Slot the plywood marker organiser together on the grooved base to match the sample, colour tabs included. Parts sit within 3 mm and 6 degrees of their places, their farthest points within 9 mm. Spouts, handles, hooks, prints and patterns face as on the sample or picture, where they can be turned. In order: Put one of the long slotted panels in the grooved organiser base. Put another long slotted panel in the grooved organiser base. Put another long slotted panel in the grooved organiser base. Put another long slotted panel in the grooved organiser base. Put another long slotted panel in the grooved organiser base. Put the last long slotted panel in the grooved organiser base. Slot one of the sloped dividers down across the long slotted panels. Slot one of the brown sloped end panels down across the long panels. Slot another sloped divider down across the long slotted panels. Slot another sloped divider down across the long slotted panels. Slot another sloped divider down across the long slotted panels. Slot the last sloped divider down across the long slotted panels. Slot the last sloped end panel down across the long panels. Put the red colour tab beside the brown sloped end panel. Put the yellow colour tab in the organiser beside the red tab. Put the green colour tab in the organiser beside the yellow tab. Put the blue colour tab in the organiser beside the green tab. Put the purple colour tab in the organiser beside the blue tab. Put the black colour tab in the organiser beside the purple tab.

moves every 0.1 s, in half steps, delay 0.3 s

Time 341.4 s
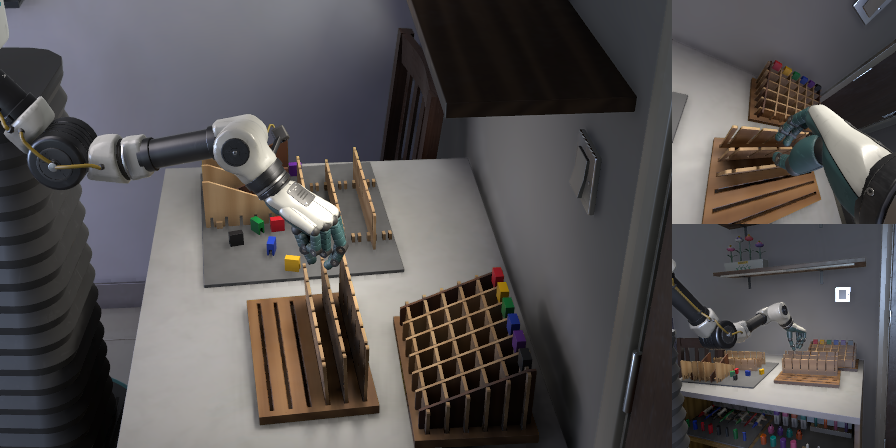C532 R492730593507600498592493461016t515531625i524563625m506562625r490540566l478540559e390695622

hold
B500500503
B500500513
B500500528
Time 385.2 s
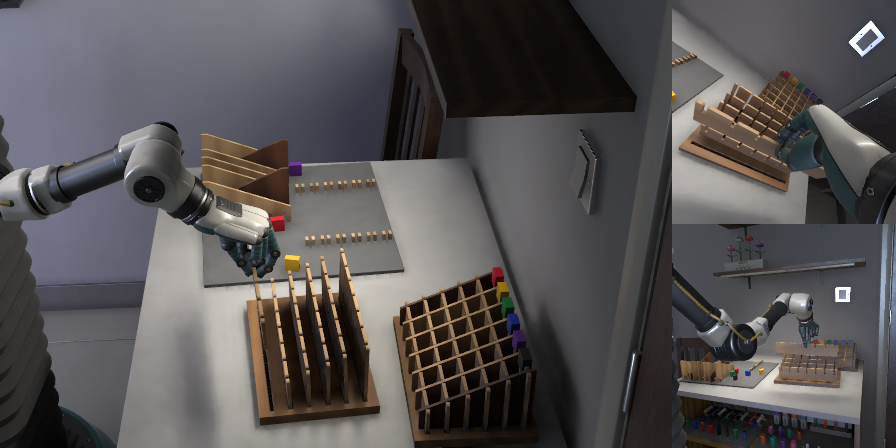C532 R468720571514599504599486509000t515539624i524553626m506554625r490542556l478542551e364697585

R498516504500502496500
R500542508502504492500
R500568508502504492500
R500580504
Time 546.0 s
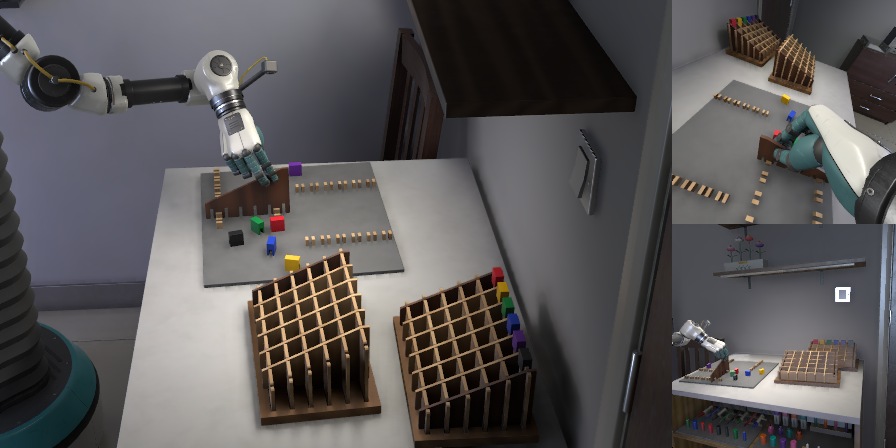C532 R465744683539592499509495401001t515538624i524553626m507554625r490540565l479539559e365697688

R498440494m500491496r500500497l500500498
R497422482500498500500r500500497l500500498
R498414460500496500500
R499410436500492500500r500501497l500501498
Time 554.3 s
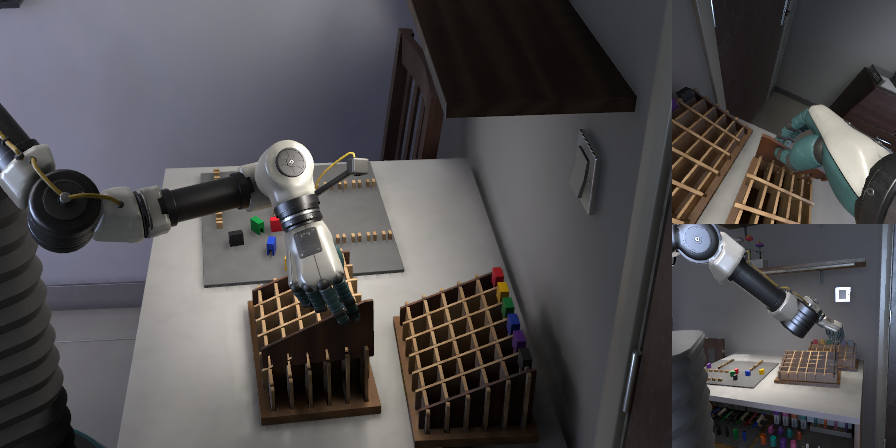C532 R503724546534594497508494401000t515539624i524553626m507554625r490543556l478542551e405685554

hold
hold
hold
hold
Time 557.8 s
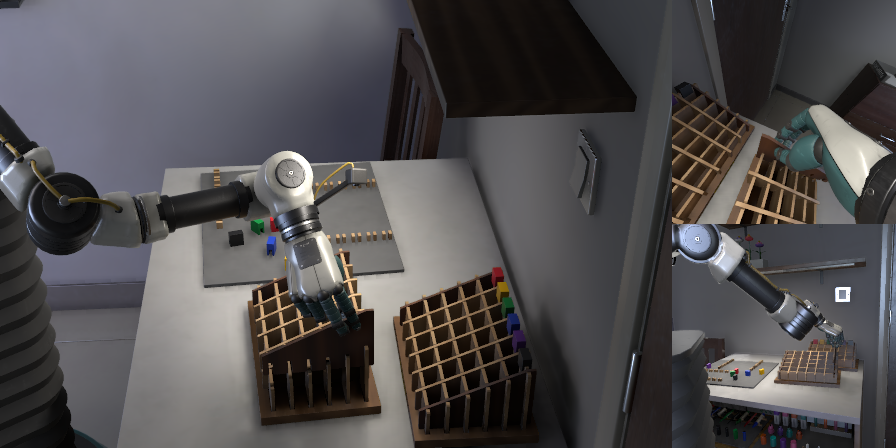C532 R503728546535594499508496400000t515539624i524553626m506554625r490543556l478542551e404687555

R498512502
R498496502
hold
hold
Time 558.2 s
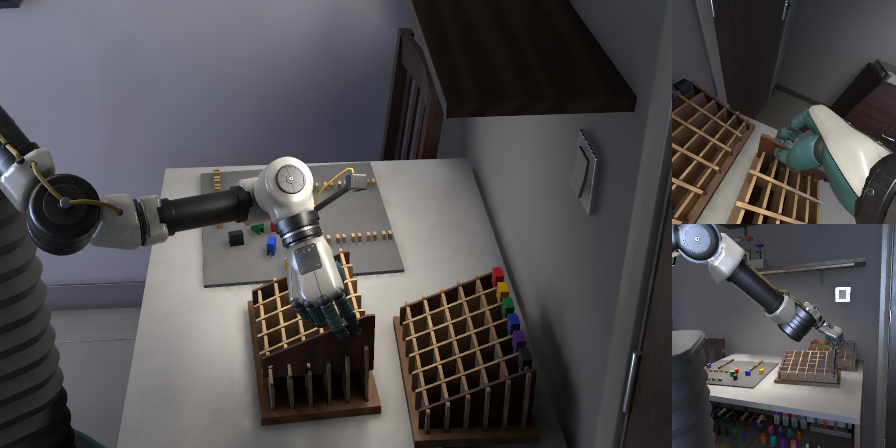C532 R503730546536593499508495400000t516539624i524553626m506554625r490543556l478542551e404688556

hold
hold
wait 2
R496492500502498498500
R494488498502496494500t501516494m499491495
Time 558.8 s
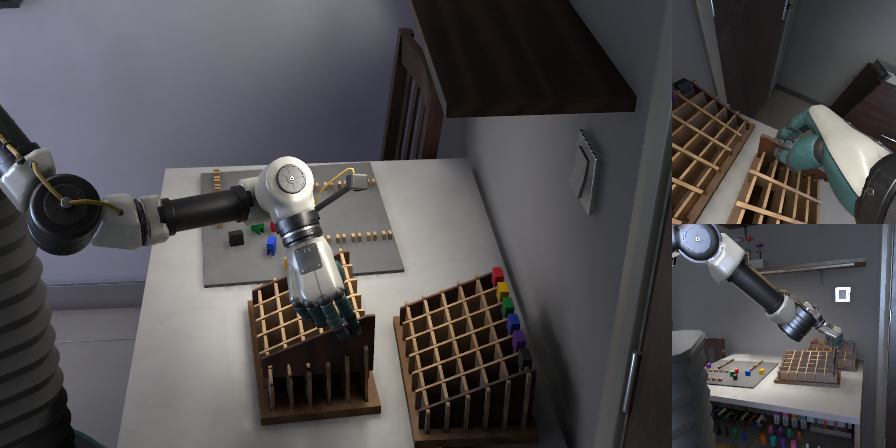C532 R503730546535594499508496400000t516539624i524553626m506554625r490543556l478542551e404687556

R494490500502496494500
R496494500502496496500
R498498502
R498502502
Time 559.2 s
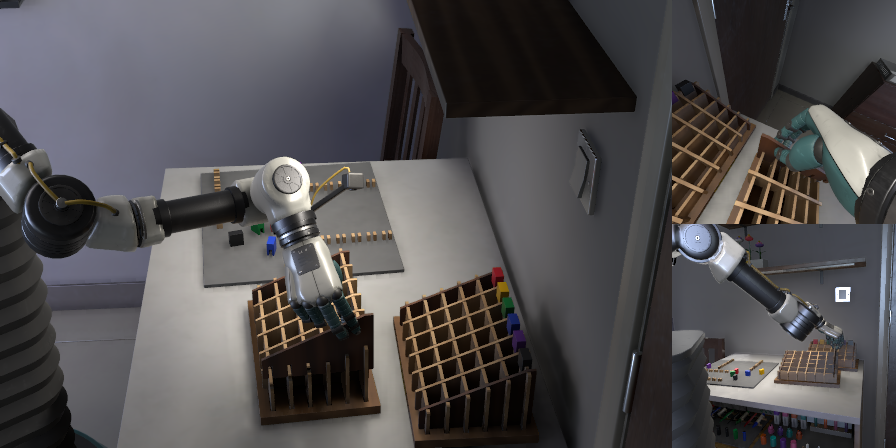C532 R502729546538593501510496401000t515539624i524553626m506554625r490543556l478542551e402686552

R498506502
R498508502
R498510502
R496508502500502502500
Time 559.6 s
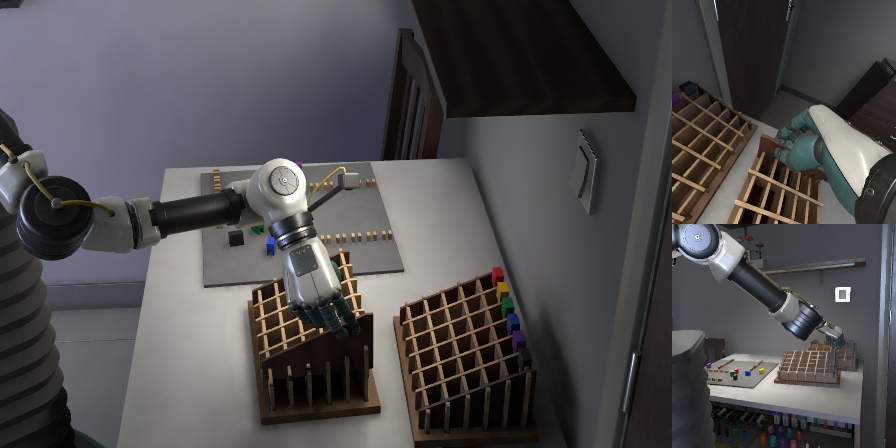C532 R503729546539592501511497401000t515539624i524553626m506554625r490543556l478542551e401686552

R496508502
R498510502
R498512502
R496512502500502500500
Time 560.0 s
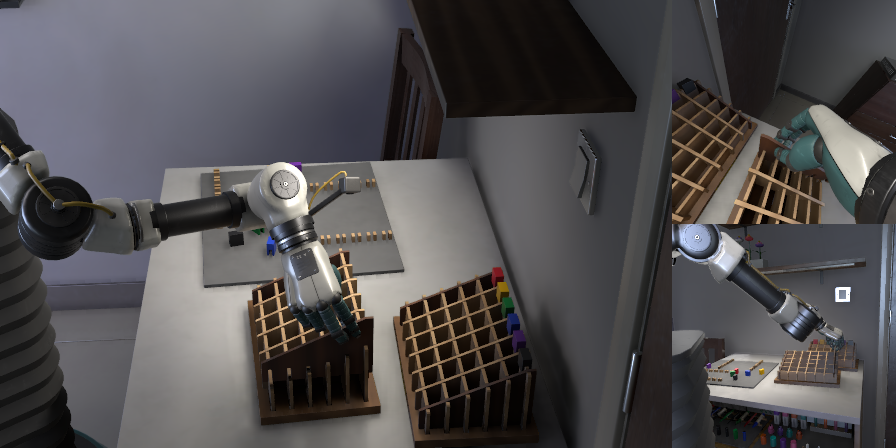C532 R503731546538593501511497401000t515539624i524553626m506554625r490543556l478542551e402687553

R496512502
R498508502
hold
hold
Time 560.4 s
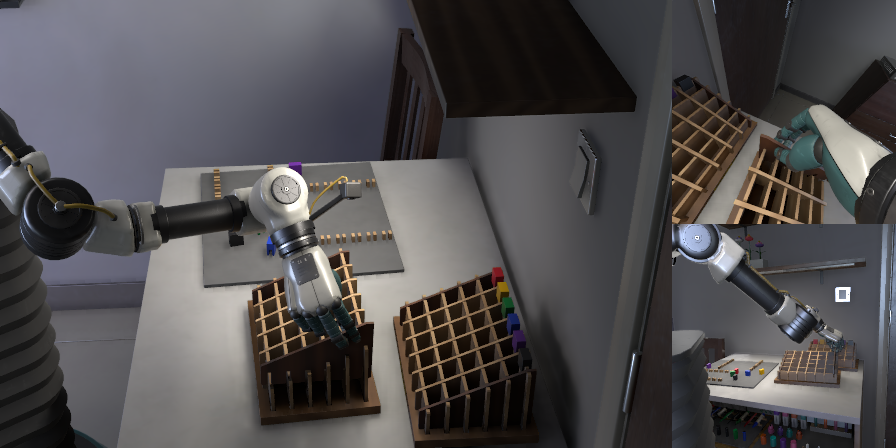C532 R503734546538593501510497401000t515539624i524553626m506554625r490543556l478542551e402688555

Rt501513496i498492497m500493497
R498498500t500506499i499497499m500497499
R498496500t500499500i500501500m500501500
Rt500497500i500503500m499503500
R498494502t500496499i500505500m500505499
R496490502t500493500i500510500m500507500r500499504l501498502
R486476501500500502500t500495500i499507500r500499503l501497503
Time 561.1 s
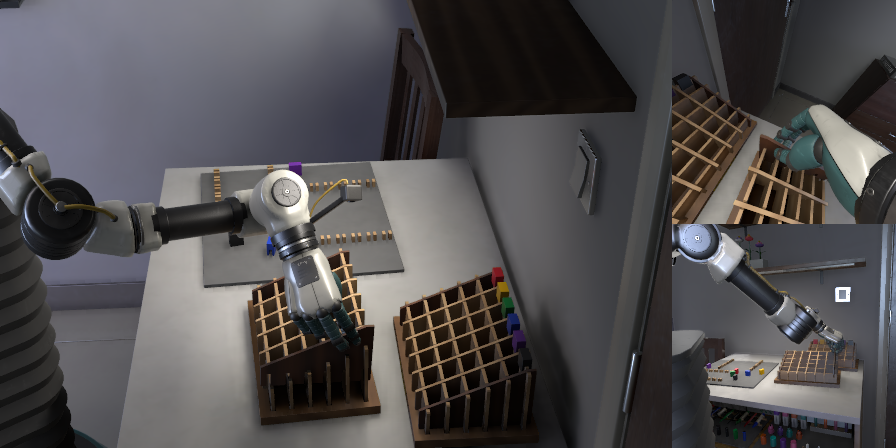C532 R503734546538593501510497401003t515537625i525555626m506555625r490543556l478542551e402689555

R476466501500498504500t500498500i499503499r500498507l500498505
R468472503503496512500r500499504l500499504
R464490506505494520500
R464500508505494522500r500500502l501500502
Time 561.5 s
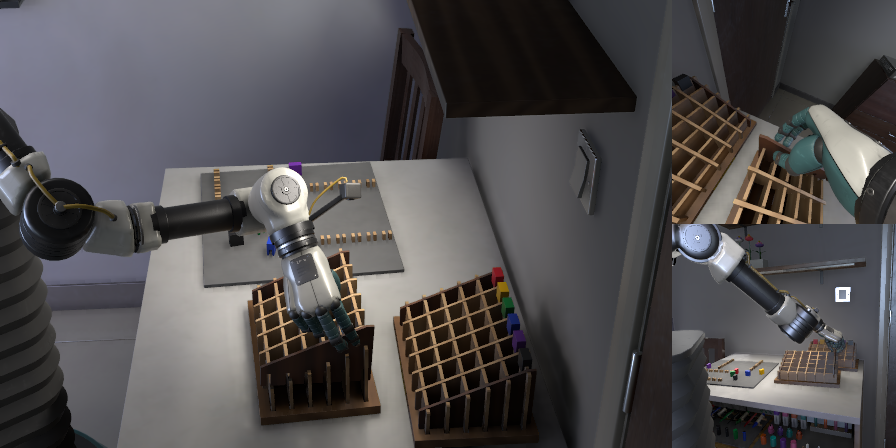C532 R501731546537593501510497401016t515531624i524563626m506562625r490542559l479539553e401686551

R468502507505494522500r500500502
R472508507505496520500l500500502
R478510505503496516500r500500502l500500502
R484508503
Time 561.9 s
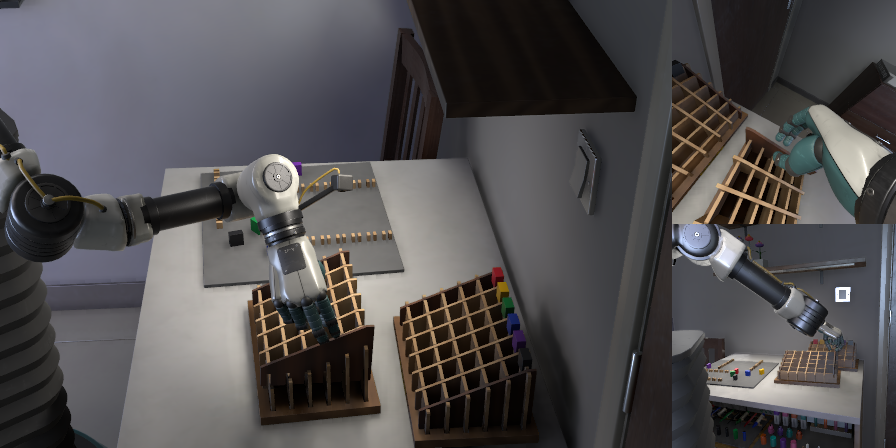C532 R494730547525597505514502401015t515532624i523562625m506563625r490541563l479539557e400681545

hold
Rr500499501
hold
R500498502
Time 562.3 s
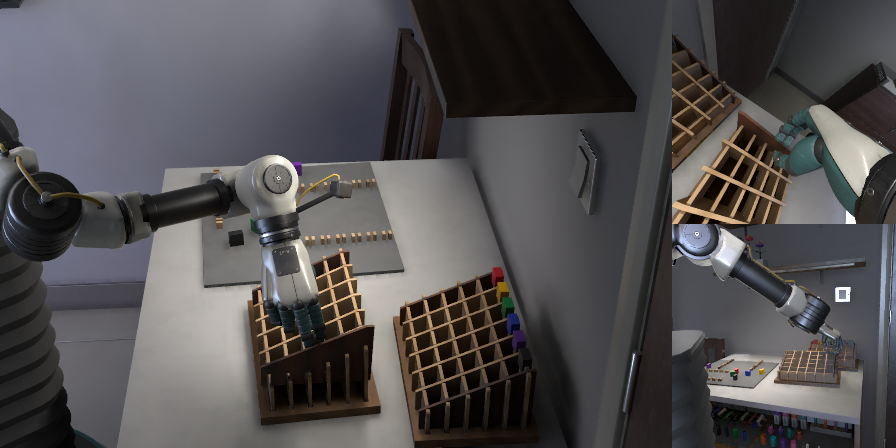C532 R490732548516598507516505401015t515532624i523562625m506563625r490541565l479539559e400681544

R498502502
R498506502
R498508502
R498510502i500501501
R498510502
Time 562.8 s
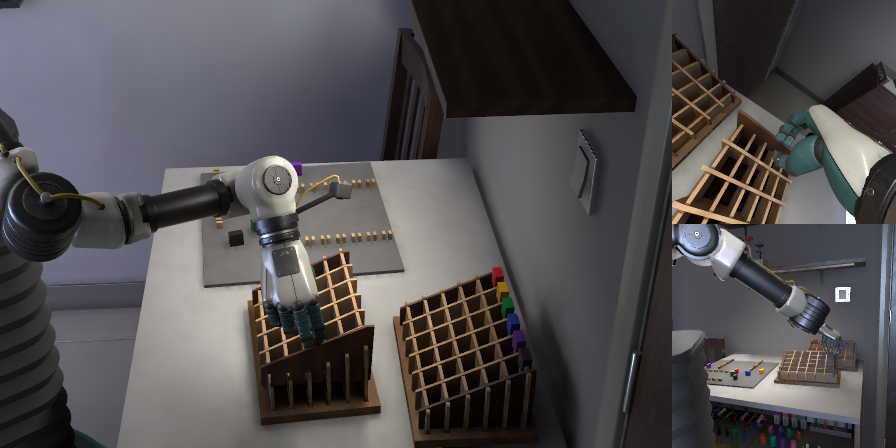C532 R490733548516598507516505401015t515532624i523562625m506563625r490540566l479539559e400682545

R498510502
R498510502
R498512502i501502501
R500514502
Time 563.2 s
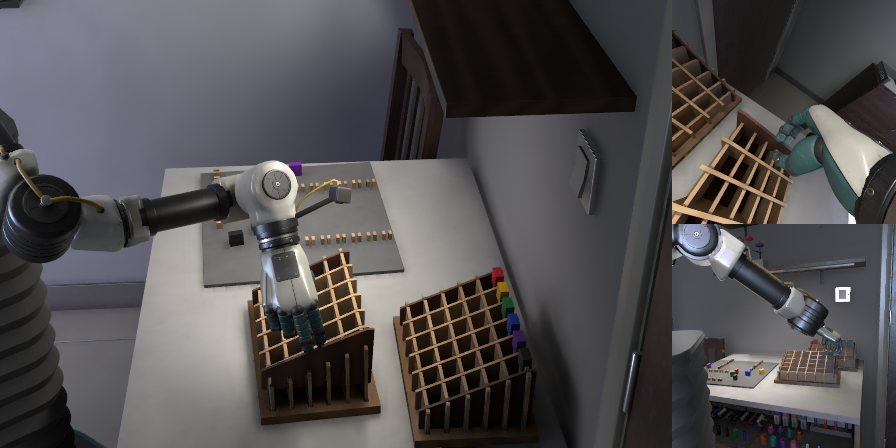C532 R490735548516598507516505401015t515532624i523561625m506563625r490540566l479539559e399683546

R500514502
R498510502
R498510502i500502500
R498510502
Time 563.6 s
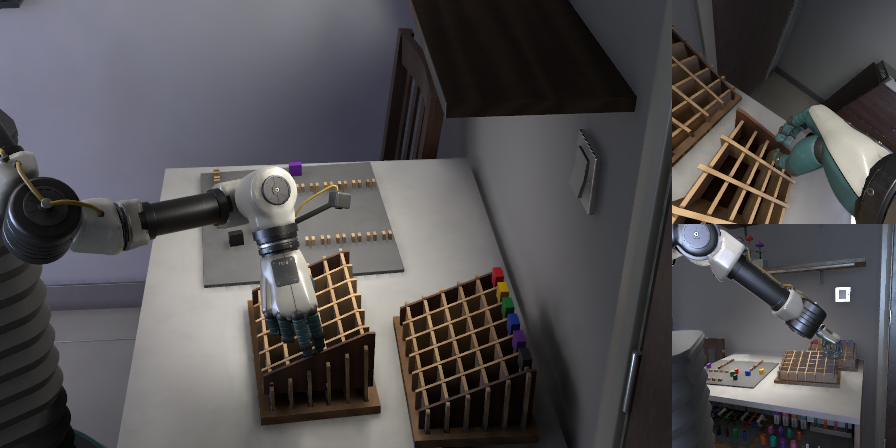C532 R490737548516598507516505401015t515532624i524562626m506563625r490540566l479539559e399685548

R498512502
R498512502
R500512502502500500500
R500512502i501503501
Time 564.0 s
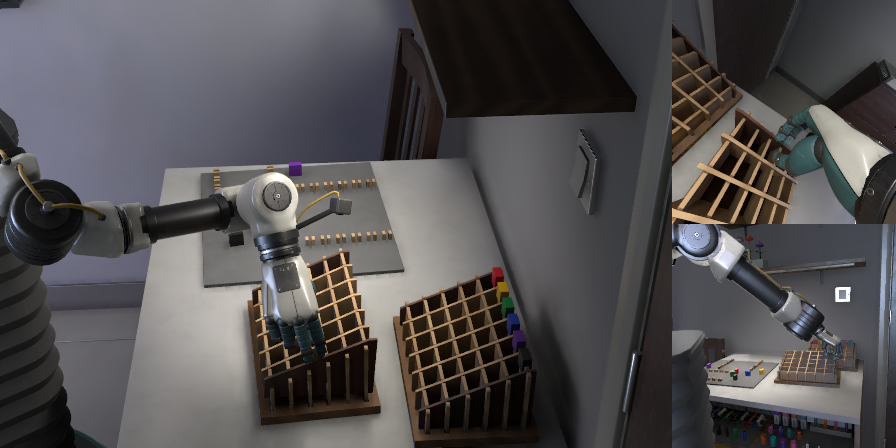C532 R490740548516598507516504401015t515532624i524562625m506563625r490540566l479539559e399686549

R500510502
R500510504
R500514504
R500498502500500500500i501504501
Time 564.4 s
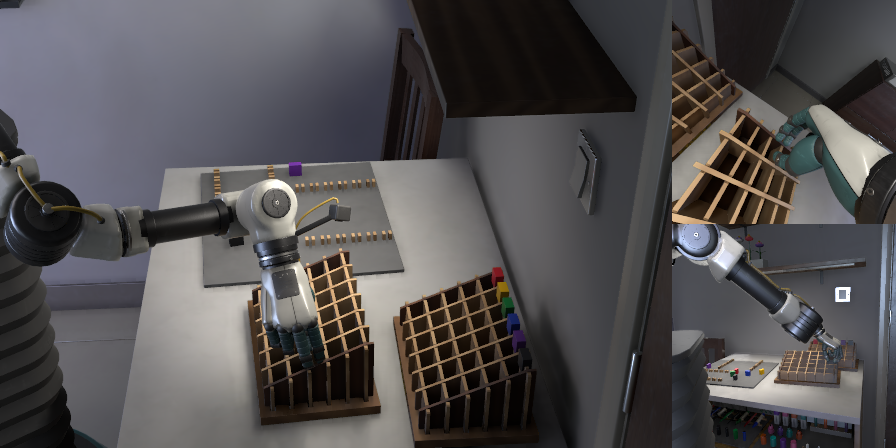C532 R489742547516598508516505401015t515532624i524561625m506563625r490540566l479539559e398687550

Ri501505502
R502498502500500502500
hold
hold
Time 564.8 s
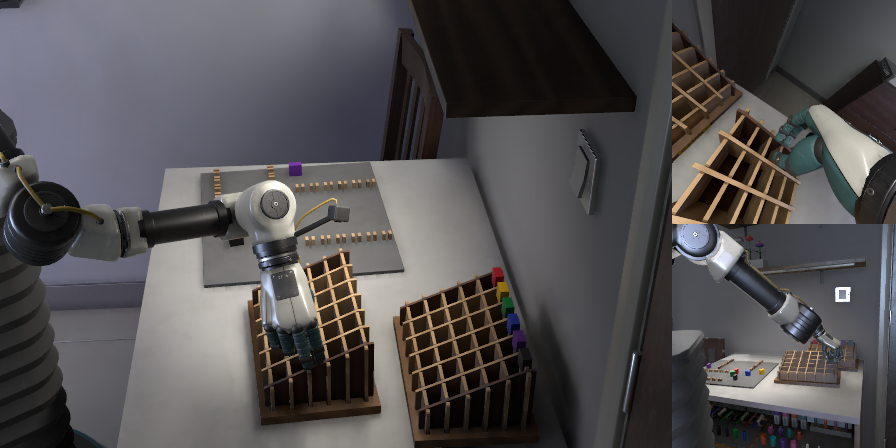C532 R489742547517598507516504401016t515532624i524562625m506563625r490540566l479539559e398687550

hold
R500472504t500495500i500509501m500504500
R500446508502496502500
R497432526500482502500i500504499
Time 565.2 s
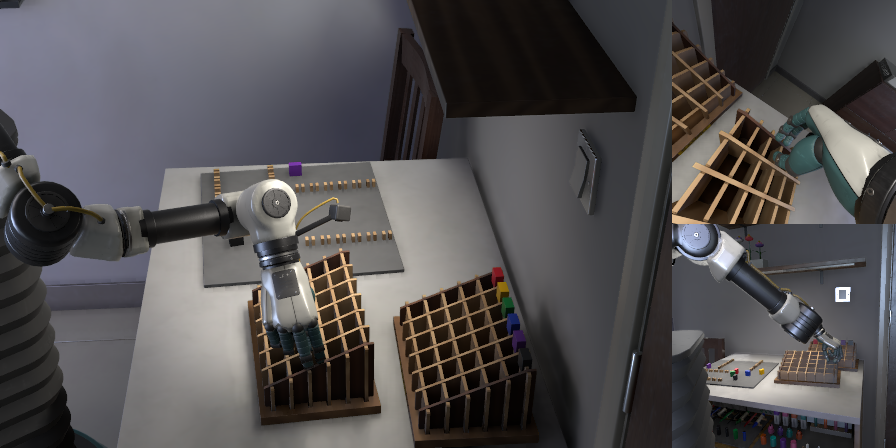C532 R489742547516598507516504401016t515532624i524562626m506563625r490540566l479539559e398687550

R490440548498464502500i500498499
R485460571498446502500
R484484585498436502500
R484496591498432502500i500499500
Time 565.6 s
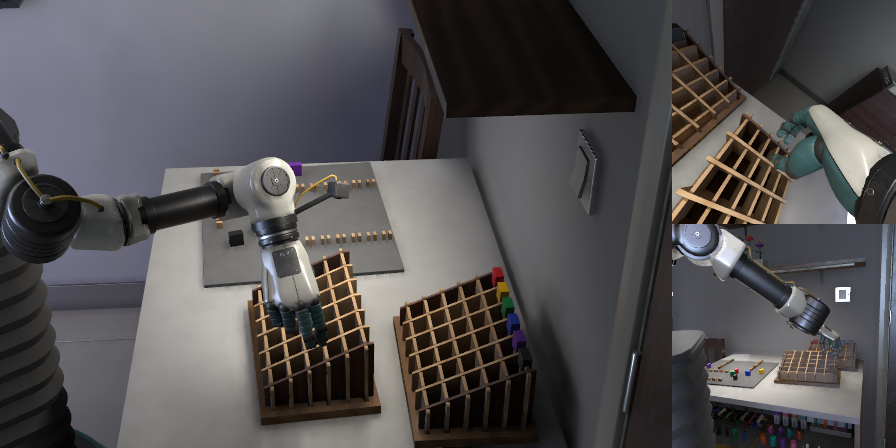C532 R489731553514599509528504404026t515527624i524569626m506566625r490540566l479539559e399680542

R486498591498432502500
R486498591498432500500
R486498591496432500500
R484498589496432500500
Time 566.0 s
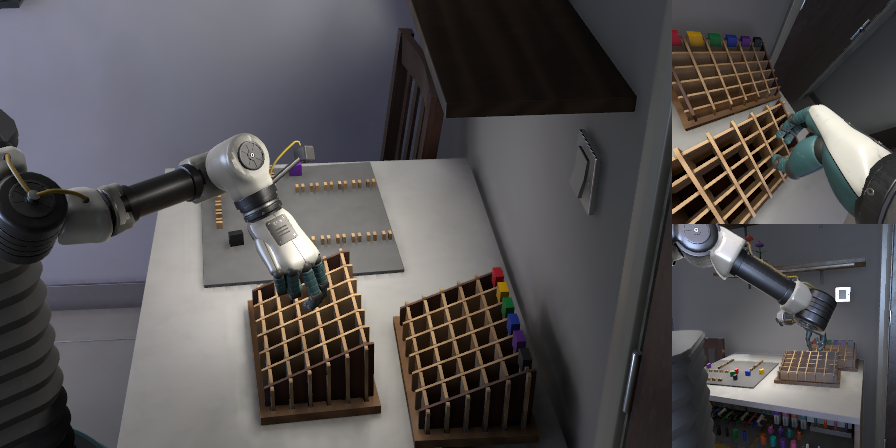C532 R486729571507599512569504428025t515527624i524567626m506566625r490540566l479539559e396679539

R486496591498432498500
R486496593498432498500
R484498593498430498500
R484498591498432498500
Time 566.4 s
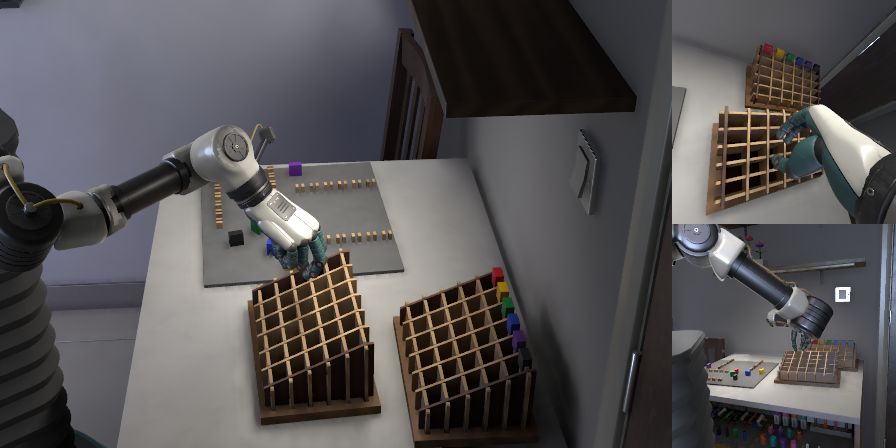C532 R483729589502599512595502469025t515527624i524567626m506566625r490540566l479539559e393684542

R486500591498432496500
R486506593498432496500
R484512591496432496500
R484516589498432496500
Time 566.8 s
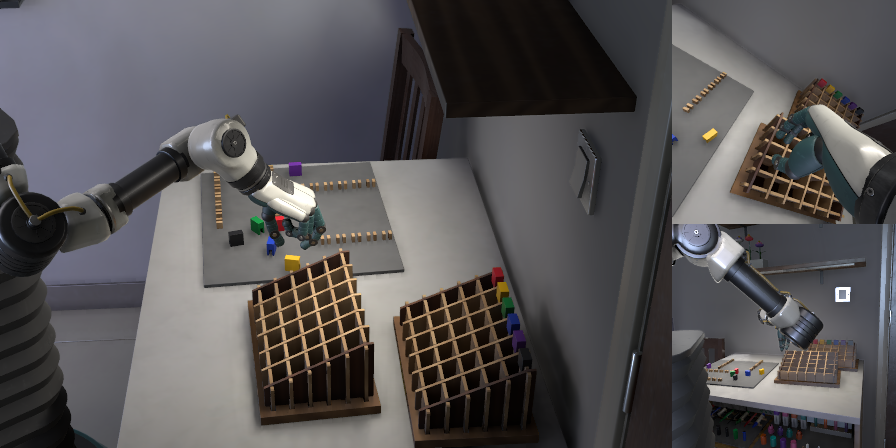C532 R480729608498600509598500519025t515527624i524567626m506566625r490540566l479539559e392693551

R484518589498432496500
R484520589500432496500
R482520593500430494500
R482520591500430494500
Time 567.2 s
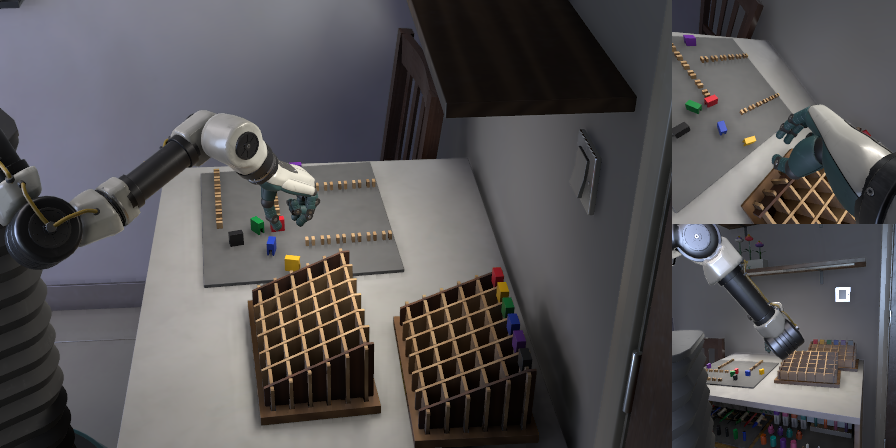C532 R477733627496600506578499563025t515527624i524567626m506566625r490540566l479539559e394700566

R482518591500430494500
R484518589502432496500
R484518589502432496500
R484518587502432494500
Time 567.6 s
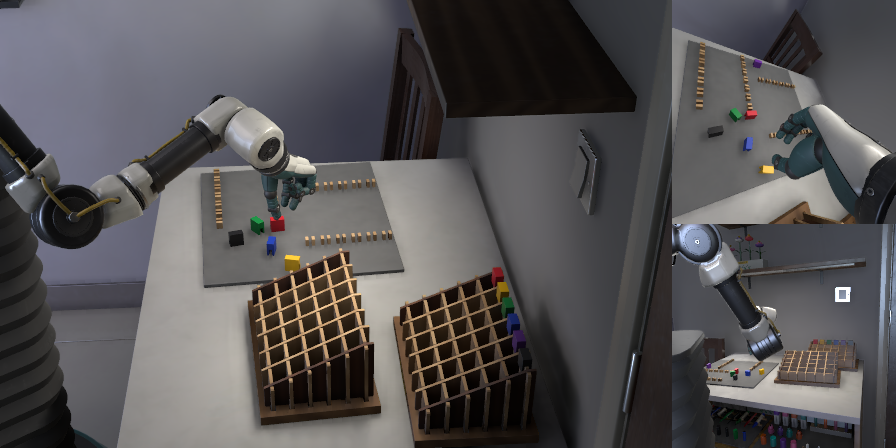C532 R474738646497600504537497593025t515527624i524567626m506566625r490540566l479539559e398703586

R483520583504436494500
R487530561504452496500
R490538536502472498500
R493526512500488498500
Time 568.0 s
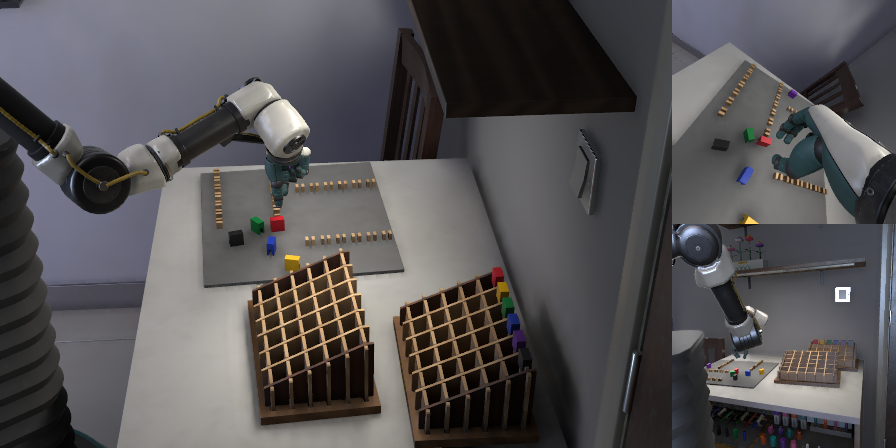C532 R471743665498600504489495599025t515527624i524567626m506566625r490540566l479539559e405697607

R496508502
hold
hold
hold
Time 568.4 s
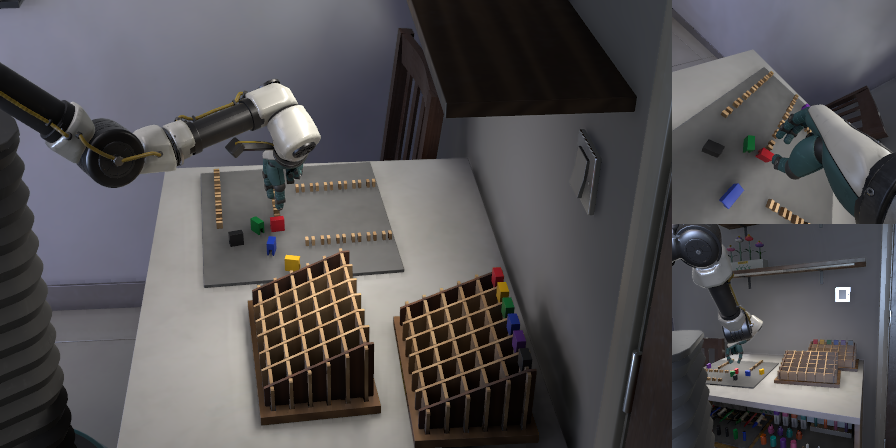C532 R470748670499600505476495597025t515527624i524567626m506566625r490540566l479539559e407694614

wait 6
R496496498
hold
hold
hold
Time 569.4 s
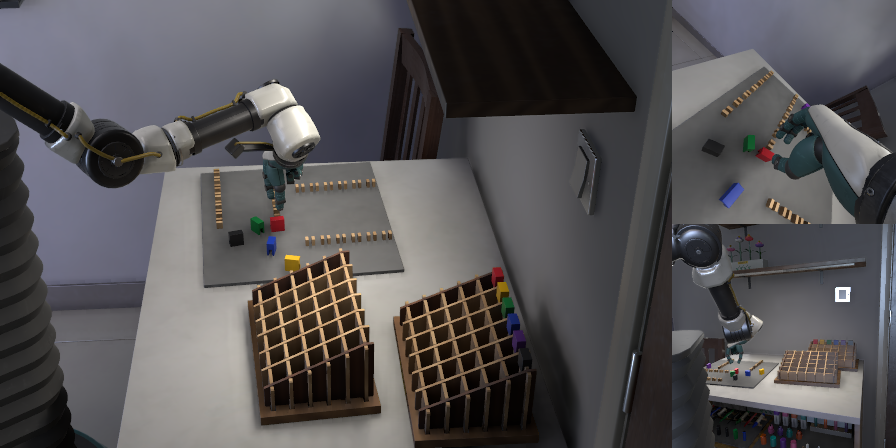C532 R470749669499600505476495597025t515527624i524567626m506566625r490540566l479539559e407694613

R496518498
R496540496
R496548498498500500500
R498536500
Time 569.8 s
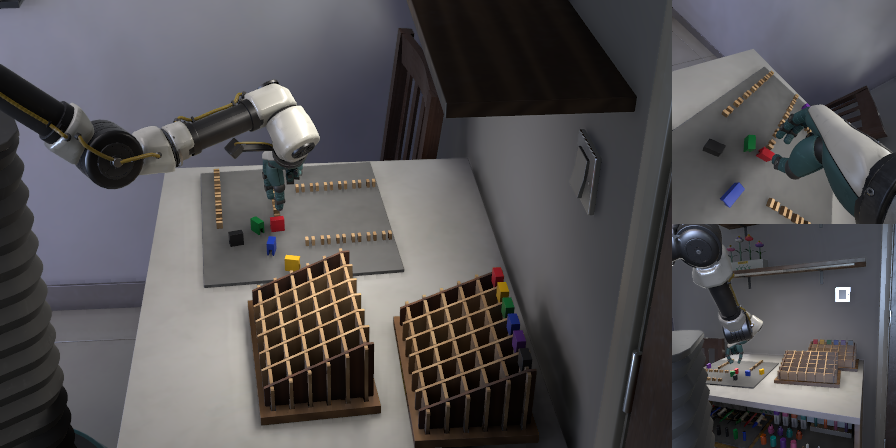C532 R470750669499600505476495597025t515527624i524567626m506566625r490540566l479539559e407694613

R498520500
hold
hold
hold
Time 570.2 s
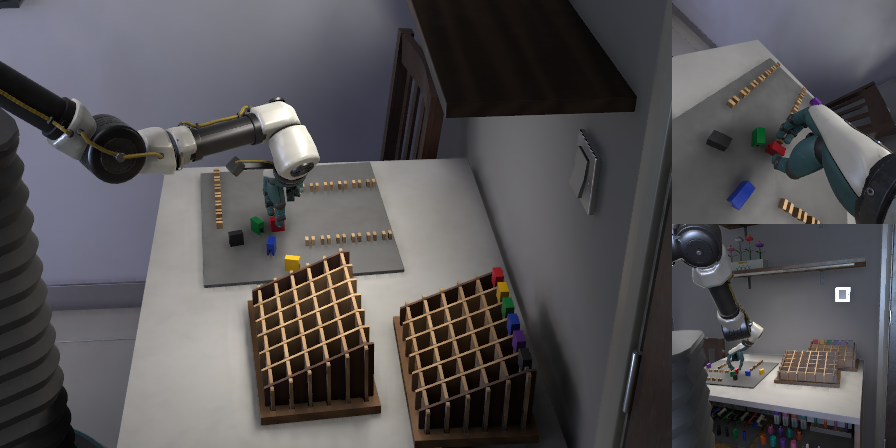C532 R469759669498600504476496597025t515527624i524567626m506566625r490540566l479539559e408693616

R496498500t500504500i500494500m500495500
hold
Ri500494500m500495500
R498498500t500503500i500494499m500495500
R498500500t500503500i500494500m500495500
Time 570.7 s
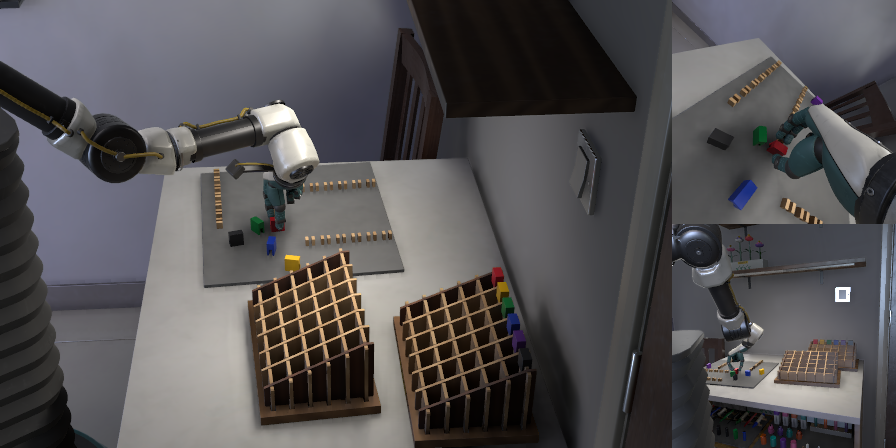C532 R469759669499600504476496597018t515530624i524563626m506563625r490540566l479539559e407693616

Rt500503500i500494500m500495500
R496498500t500499500i499500500m500497500
R496500500t501506498i499498498m500498498r500500499
Rt502513496i498495497m500496497r500500497l501500498
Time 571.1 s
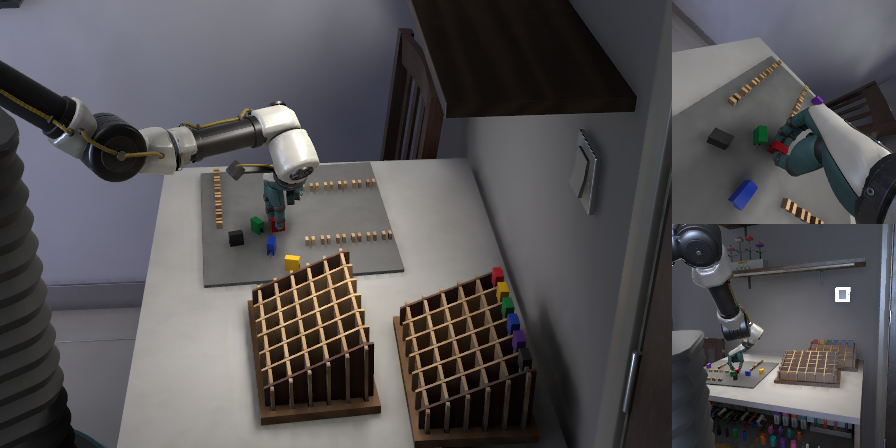C532 R470759669499600504476496597011t515531624i524557626m506558626r490540566l479539559e408692616

R498494500t502518494i499493497m500494496
R498484500r500500497l501500497
R498474500t501515495i499492497r500500497l501500497
R496464498m499493497r500500497
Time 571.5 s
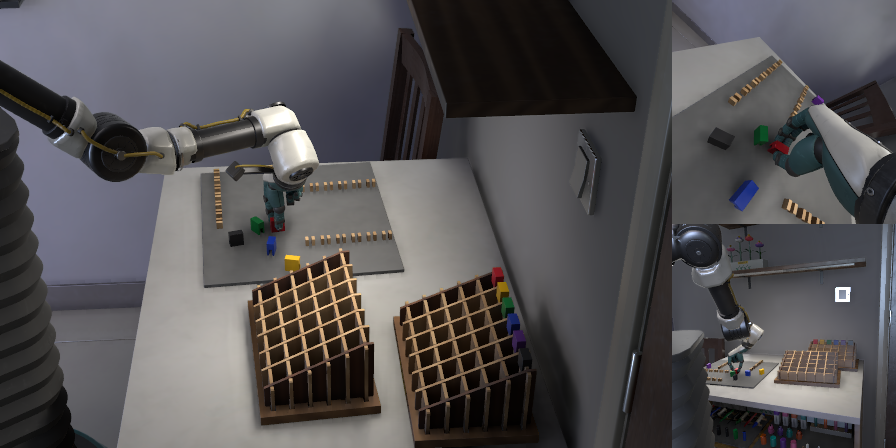C532 R469760669499600504476496597009t515533624i523557625m506557625r490540564l479539558e408692616

R496458500r500500497l500500498
R498454500r500500497l500500498
R498456500
R496472500r500501498l500501498
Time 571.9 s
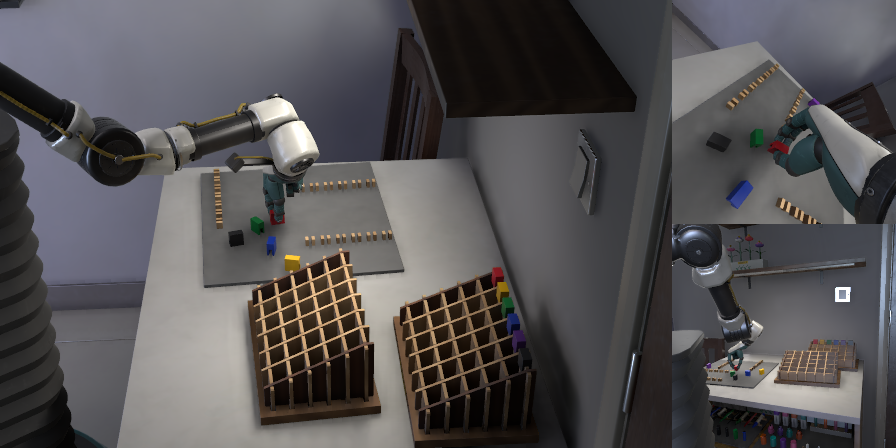C532 R469753669499600504477496597009t515533624i524557625m506557625r491540560l479539555e406694614

R496488500
hold
Rr499501499l500501499
R500494496500504500500
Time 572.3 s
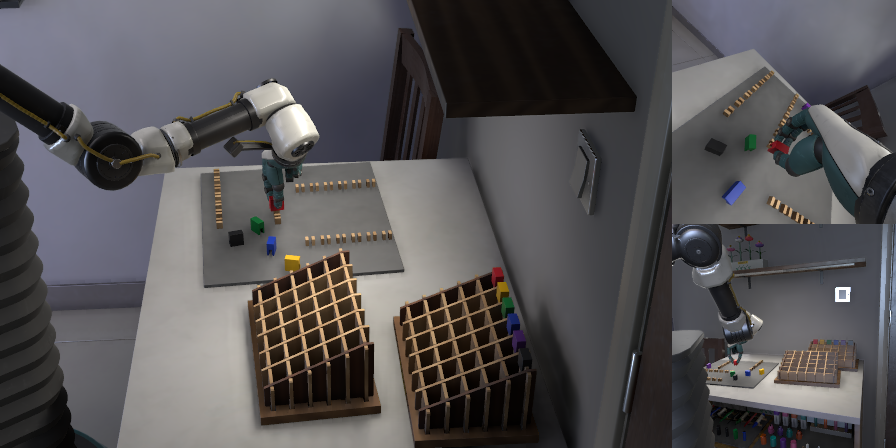C532 R469748669499600504476496597009t515533624i524557625m506557625r491540558l479540552e406695613

R509486478500518500500
R520478453500534500500r500501499l500501499
R531468429500550500500
R536462414500560500500
R540460410500566500500r500502499
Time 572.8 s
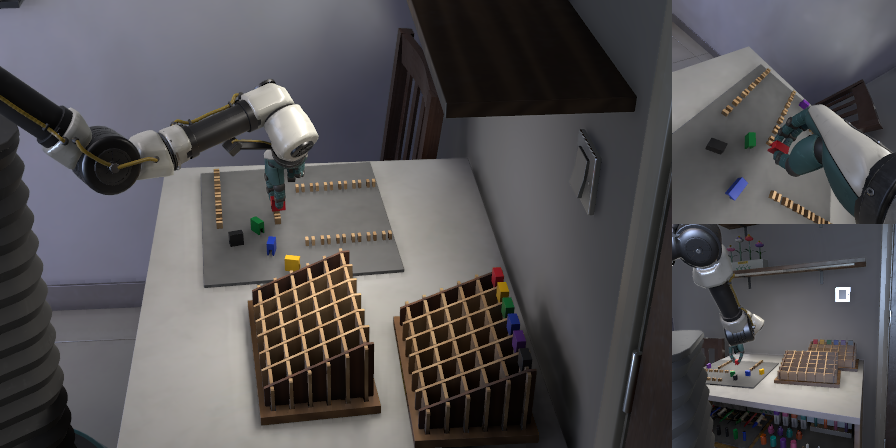C532 R472746664499600504489496599009t515533624i524557625m506557625r490541557l478541552e405697607

R542458410500568500500
R542458410500568500500
R540458410500568500500
R540460408500568500500
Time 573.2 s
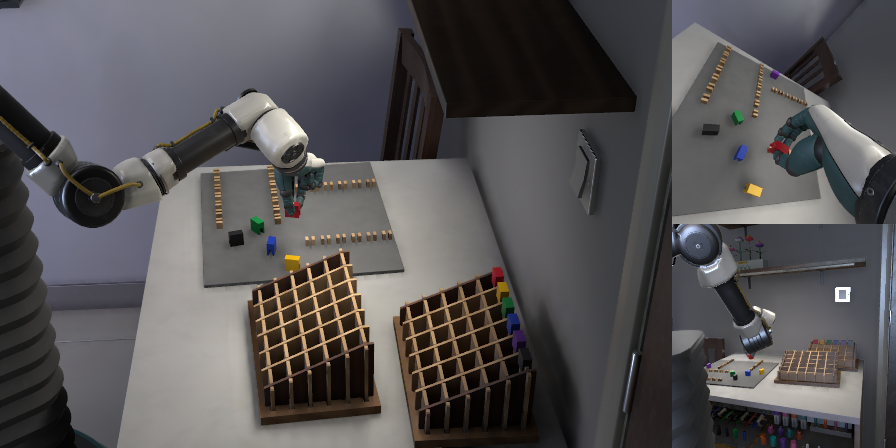C532 R481738645501600504535496594009t515533624i524557625m506557625r490543556l478542551e402700588

R540460410500566500500
R542464410500566500500
R542470410500568500500
R542482410500568500500
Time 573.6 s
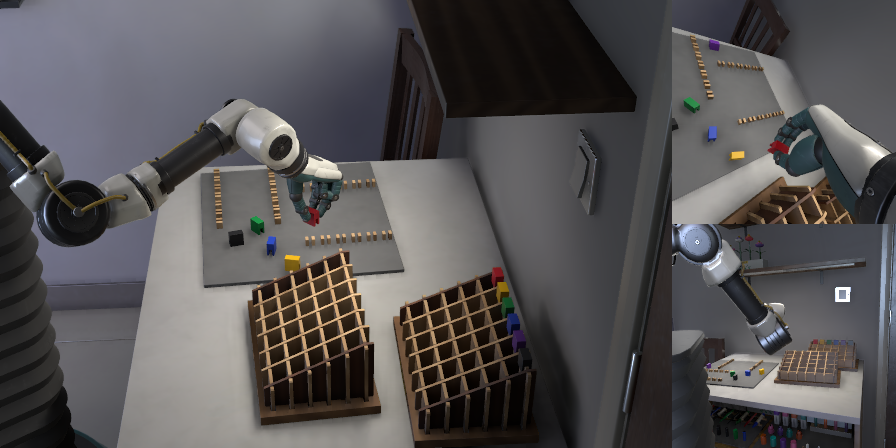C532 R490730625503600504575496566009t515533624i524557625m506557625r490543556l478542551e401698572

R539496416500562500500
R526512443500544500500
R511524476500522500500
R502520494
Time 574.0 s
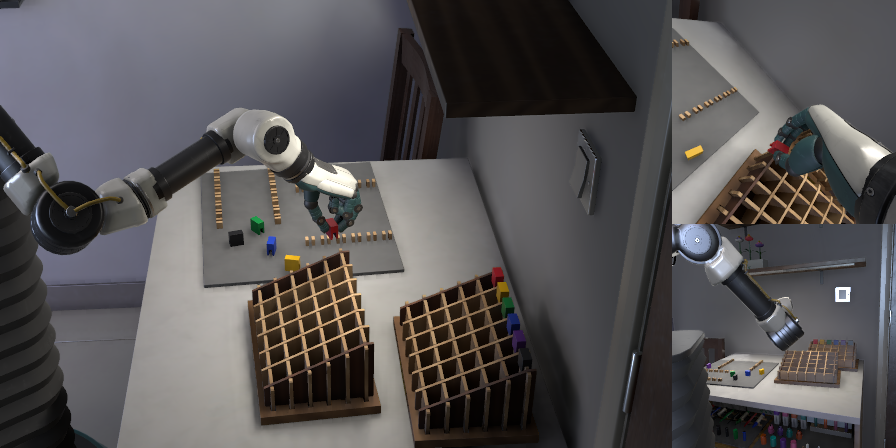C532 R499727606504600503597495525009t515533624i524557625m506557625r490543556l478542551e402694565

hold
hold
hold
hold
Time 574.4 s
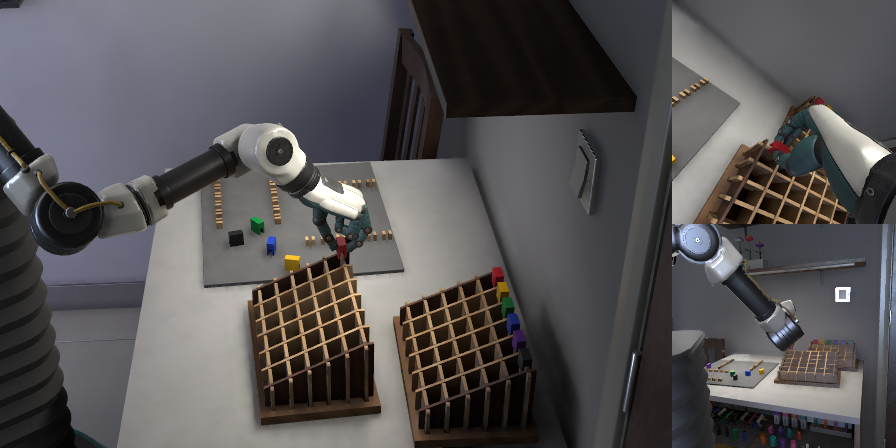C532 R501730603504600502599496515009t515533624i524557625m506557625r490543556l478542551e401695566

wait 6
R498496502
hold
R498496502
hold
hold
hold
R500500498498500500500
R502502496496500498500
R502506498
R500506500
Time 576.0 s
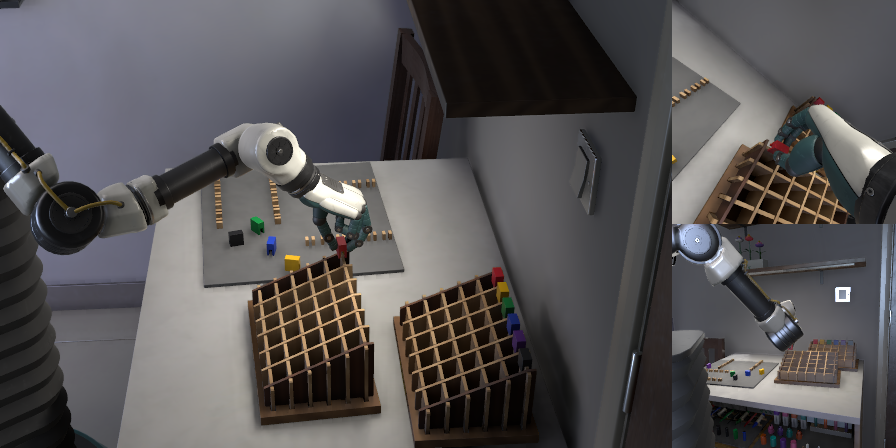C532 R501731603504600502599496515009t515533624i524557625m506557625r490543556l478542551e401695566

R498506500
R496506500
R496508500
R496508500
